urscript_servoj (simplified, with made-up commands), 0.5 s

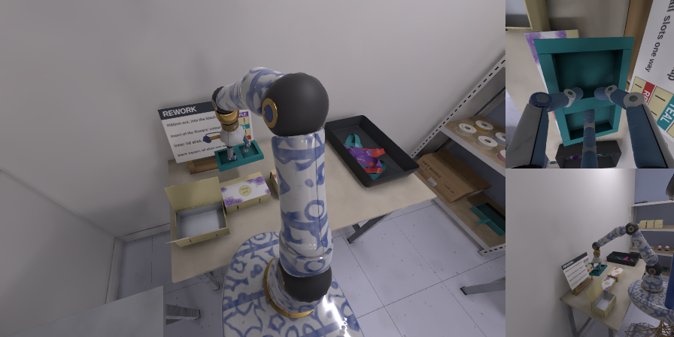R joints 4 25 15 99 -14 56 48, 533 41 215, 6 -8 -99, 86 -50 9, 26, tips 0 -20 145, 16 7 144, -22 12 146. Torso joints 556. Base. Camera 12 129 774, 60 -18 -78, -29 -96 0
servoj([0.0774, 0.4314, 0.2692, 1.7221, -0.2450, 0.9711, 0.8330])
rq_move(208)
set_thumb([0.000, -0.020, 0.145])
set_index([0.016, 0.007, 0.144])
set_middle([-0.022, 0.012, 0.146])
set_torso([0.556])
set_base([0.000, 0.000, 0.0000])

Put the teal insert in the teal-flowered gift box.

servoj([-0.2428, 0.4696, 0.2912, 1.6165, -0.3095, 1.0791, 1.1831])
rq_move(234)
set_thumb([0.000, -0.018, 0.144])
set_index([0.013, 0.009, 0.143])
set_middle([-0.013, 0.006, 0.143])
